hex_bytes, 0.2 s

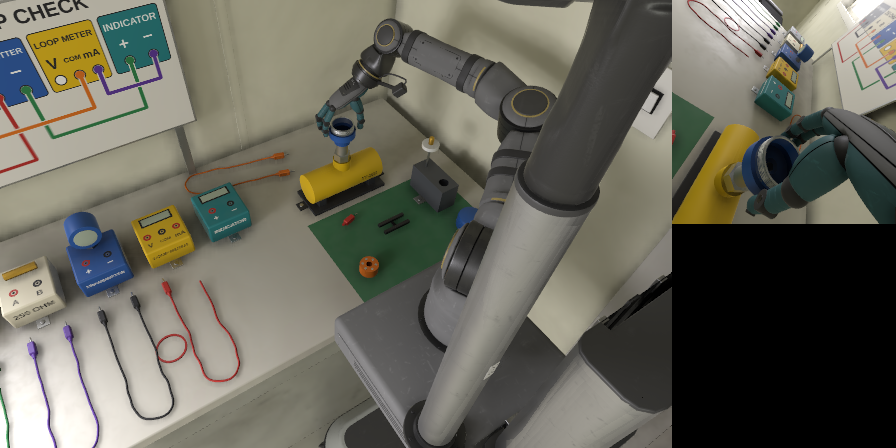R 17 689 849, 1 100 2, -96 1 -26, 66, tips 13 0 105, 18 79 106, 3 79 105. Base. Camera 882, 0 77 64, 100 0 0

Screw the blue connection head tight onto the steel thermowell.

7FD7F48047FE7F837A3BA8028268008007CB80080D7BE800800800800
